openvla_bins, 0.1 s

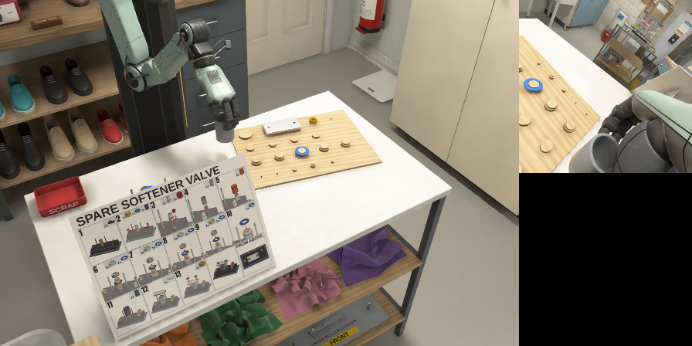R -105 -162 1548, 1 75 66, 49 57 -66, 49, tips 19 21 148, 31 90 150, 8 90 149, -13 52 67. Base. Camera 1042, -1 -75 -66

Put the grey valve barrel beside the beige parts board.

137 123 144 128 128 128 77 128 128 128 128 128 128 128 128 128 128 128 128 128 128 128
